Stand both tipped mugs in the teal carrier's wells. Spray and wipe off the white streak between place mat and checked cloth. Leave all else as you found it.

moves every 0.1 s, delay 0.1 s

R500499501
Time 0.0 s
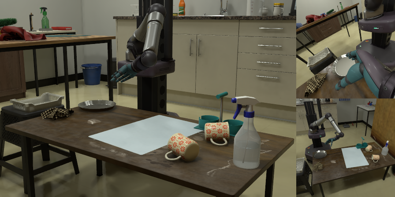C513 R456577711419559496496502600096t515488623i521606624m504606625r487607622l472604602e512496754

B501502500
B502506500
B504513500
B505520500
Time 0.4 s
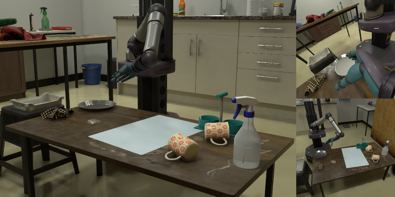C513 R457577709419559496496502600096t515488623i521606624m504606625r487607622l472604602e512496753

B507527499
B509532499
B512538499
B513543499
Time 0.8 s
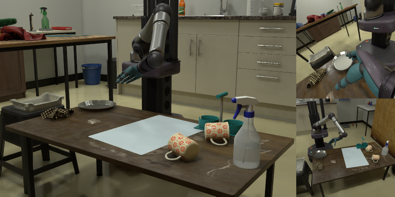C513 R465577700419558496496502600096t515488623i521606624m504606625r487607622l472604602e519496744

B514549499
B515553499
B517557499
B518560499
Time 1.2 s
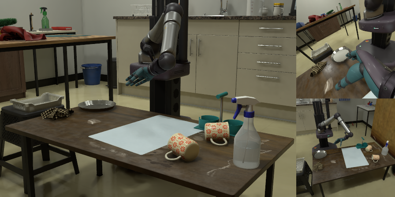C513 R478577682419558496497502600096t515488623i521606624m504606625r487607622l472604602e532496727

B519564499
B519567498
B520568498
B520569499
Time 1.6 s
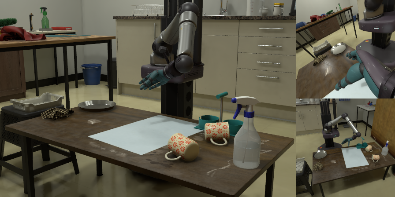C513 R495577659419558496497502600096t515488623i521606624m504606625r487607622l472604602e549496704

B520570499
B520570498
B520570498
B520569499
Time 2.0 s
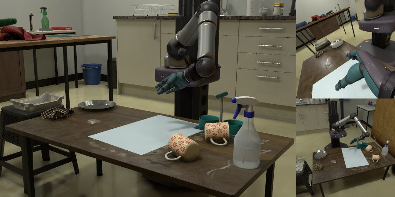C513 R514577634419558497498502600096t515488623i521606624m504606625r487607622l472604602e568496680

B520567499
B519564499
B518561499
B517558499
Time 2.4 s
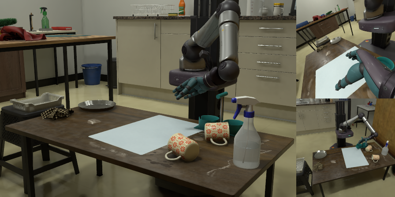C513 R531577610419558497498502600096t515488623i521606624m504606625r487607622l472604602e586496655

B516554499
B514549499
B513544499
B511539499
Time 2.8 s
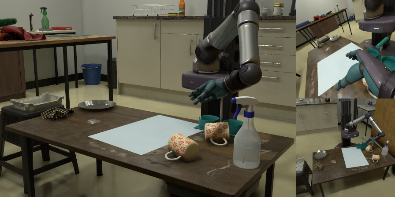C513 R545577592419558497498502600096t515488623i521606624m504606625r487607622l472604602e600496636

B510533499
B508527499
B506521499
B504514500
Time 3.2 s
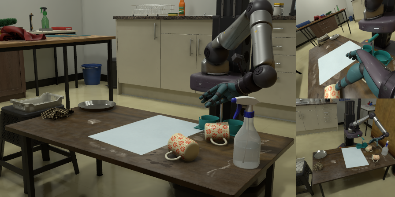C513 R553577580419558498499502600096t515488623i521606624m504606625r487607622l472604602e609496623

B502508500
hold
hold
hold
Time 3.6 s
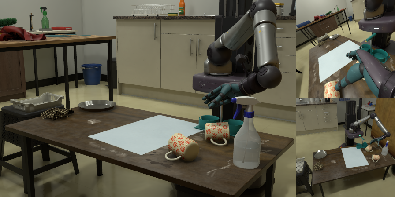C513 R555577578419558498499502600096t515488623i521606624m504606625r487607622l472604602e612496620

hold
Ri501500500r500494501l500499500
Ri502500500m501500500r500467498l502482507
Rm502500500r502438474l505451500
Ri502500500m502500500r502444453l507437475
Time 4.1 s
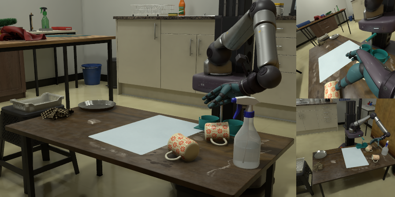C513 R555577578419558498499502600096t515488623i522605624m504606625r487596623l472600604e612496620

Rr503468451l505455455
Rl503483458
Rr500499490l500499479
Rl501500496
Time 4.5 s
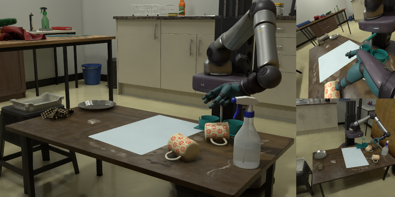C513 R555577578419558498499502600096t515488623i524605624m506606625r490540572l478538567e612496620

R502500501499500500500t500510501i500486501m500489500r500501496l501501497
R507502501497501501500t500512501i500485501m500488500
R516505502493503503500t500513501i500487500m500488500l500501498
R528509503489505505500t500512500i500489500m500488500
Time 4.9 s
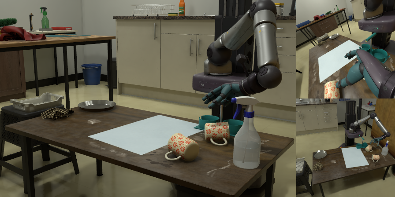C513 R556577578419558497499503600085t515496624i524594626m506598625r490540567l479539560e612496620

R537512504485506507500t500513500i500488500m500488500
R542514505482507508500t500512500i500488500m500488500
R543514506480508509500t500512500i500488500m500488500
R540513507479508509500t500511500i500490500m500488500
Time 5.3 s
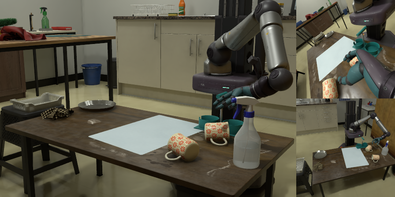C513 R567581578414551494504519598056t515511624i524580625m506584625r490540566l479539560e618497622

R537511508479508509500t500510500i500495500m500489500e527506513
R533510510479509509500t500504500i500496500m500495500e527505514
R529510511479509509500t500503500m500497500
R525510512479508509500t500500499
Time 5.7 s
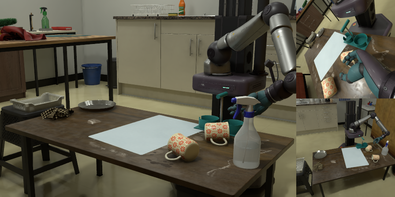C513 R580585581408539491510543590034t515522624i524571626m506571625r490540566l479539560e627499626

R522511513479508509500t500507499i499496499m500495499r500500499l500500499
R518512514479508509500t500502500i500499500m500499500r501500500l501500500
R515513515479508509500t500506499i500497499m500497499r500500499l500500499
R511515516479508509500t500498500i500502500m500502500r500500501l500500501
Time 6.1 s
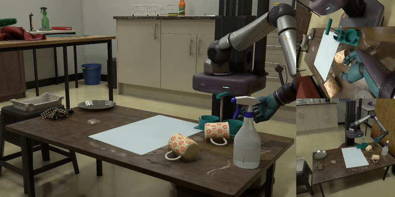C513 R588588585404526493512565575026t515526624i523567625m506567625r490540566l479539559e635500631

R508518517479508509500i500502500e523512516
R505522517479509509500t500497501e524516515
R502524517479508509500
R499525516480508508500r500500499
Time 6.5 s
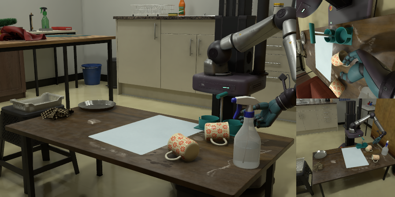C513 R591594590401514497510583555029t515525624i524569625m506569625r490540567l478539560e643504636

R497523515483506507500
R497518511488505505500
R498512507492503503500
hold
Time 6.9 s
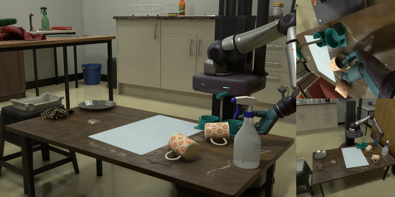C513 R591601596400505504506593536030t515524624i524569625m506569625r490540566l478539560e649510639

R500502502
hold
hold
hold
R494499501
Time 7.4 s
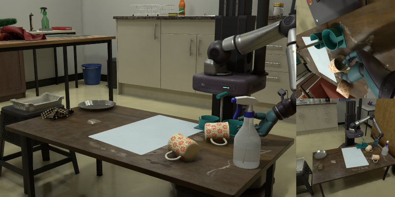C513 R591603596400504505505595532030t515524624i524569625m506569625r490540566l478539560e650511640

R488499501500501499500
R479499501499502499500
R473499501499502498500
R469501501
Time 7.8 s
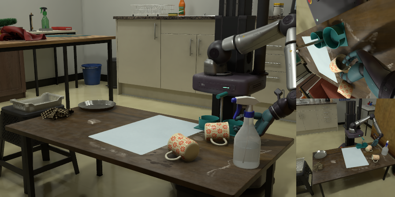C513 R586603597400504506506595532030t515524624i524569625m506569625r490540566l478539560e649510639

R469502502t500505500i500496500m500496500e493500492
R474502502
R480502502t500505500i500496500m500496500
R488501501t500505500i500496500m500496500
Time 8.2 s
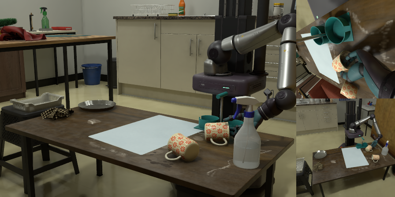C513 R576604597400505507507595532023t515528624i524566625m506566625r490540566l478539560e646510636

R494500501t500504500i500496500m500496500
Rt500504500i500496500m500496500
Rt500504500i500496500m500496500
Rt500504500i500496500m500496500
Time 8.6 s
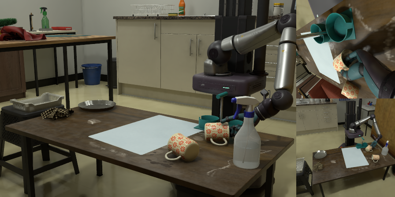C513 R574604597400505507507595532013t515533624i524561625m506561625r490540566l478539560e645510635

Rt500505500i500495500m500496500
Rt500505500i500495500m500495500
Rt500505500i500495500m500495500
Ri500495500m500495500
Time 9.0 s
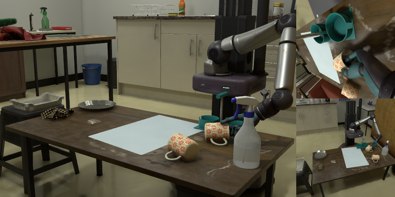C513 R574604597400505507507595532003t515538625i524556626m506556625r490540566l478539560e645510635

Rt500504498i499498499m500499499l501500499
Rt501511496i499496498m500497498r500500498l501500498
Rt502517493i498493497m500494496r500500497l501500497
R500496501t502517493i498492497m500493496r500500497
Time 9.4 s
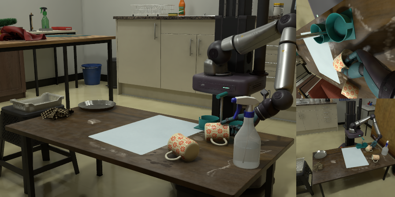C513 R574604597400506507507595532001t515539624i524555625m506555625r490540565l479539559e645510635

R500490500m499492496r500500497l501500497
R498480500501499497500i498491496r500500497
R496471500502499493500l500500498
R493467500503498487500m500493497r500500497l500500498
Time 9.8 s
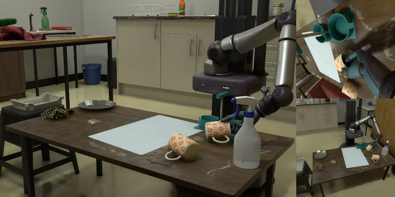C513 R574600597400507506509594532000t515540624i523555625m506555624r490540561l479539555e644507636

R491469500504497482500
R491473501505497479500r500501497l500501498e461452505
R492477502506497477500e458456506
R495479503506497477500
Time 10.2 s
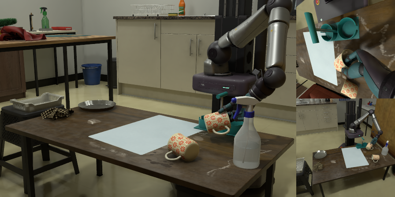C513 R571591597404528504528589537000t515540624i523555625m506555625r490540558l479540553e634491638

R498480505506496477500r500501499l500501498
R501481506506496477500
R502483507506496477500
R504485509506497477500t501515495r499501499l500501499
